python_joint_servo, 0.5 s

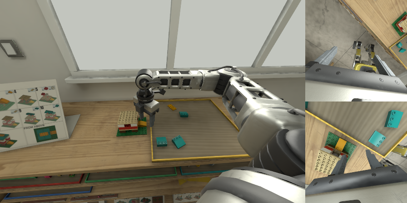R joints 87 52 -87 110 -92 91 -46, 421 -213 104, 0 0 -100, -97 -24 0, 58. L joints -12 141 44 100 144 -97 41, 338 221 397, 0 0 -100, 0 -100 0, 110. Torso joints 386. Base. Head -33 35. Camera 114 -48 457, 69 -45 -57, -54 -84 0
right.servo_j([1.513, 0.910, -1.522, 1.914, -1.607, 1.583, -0.808])
right.gripper.move(0.058)
left.servo_j([-0.215, 2.467, 0.770, 1.752, 2.509, -1.700, 0.712])
left.gripper.move(0.110)
torso.move(0.386)
base.move(0.000, 0.000, 0.000)
head.move(-0.576, 0.610)

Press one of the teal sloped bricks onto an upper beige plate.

right.servo_j([1.495, 1.096, -1.587, 2.167, -1.649, 1.519, -1.348])
left.servo_j([-0.213, 2.473, 0.774, 1.739, 2.513, -1.711, 0.708])
torso.move(0.382)
